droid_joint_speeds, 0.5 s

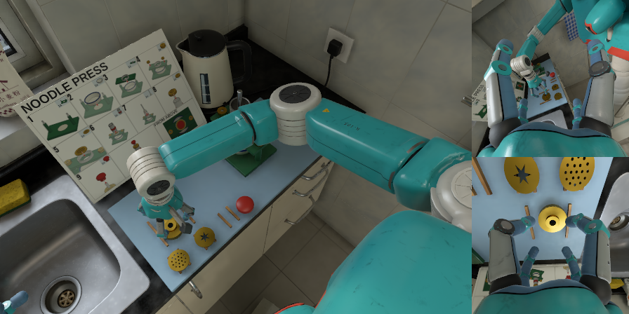R joints 69 27 -69 86 70 -86 33, 478 -75 80, 7 1 -100, 80 60 6, 64, tips 0 -39 123, 38 0 123, 0 38 123, -38 0 123. L joints 28 42 0 109 -51 85 -120, 365 188 341, -22 -97 -14, -93 16 34, 126, tips 0 73 123, 73 0 123, 0 -73 123, -73 0 123. Torso joints 495. Base. Camera 158 40 771, 37 -41 -83, -76 -65 -1

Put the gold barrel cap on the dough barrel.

[-0.01, -0.09, -0.03, -0.15, 0.03, 0.01, -0.18, 0.47, 0.000, 0.000, 0.000, 0.000, 0.000, 0.000, 0.000, 0.000, 0.000, 0.000, 0.000, 0.000, 0.00, 0.00, 0.00, 0.00, 0.00, 0.00, 0.00, 0.00, 0.000, 0.000, 0.000, 0.000, 0.000, 0.000, 0.000, 0.000, 0.000, 0.000, 0.000, 0.000, 0.000, 0.000, 0.000, 0.000]
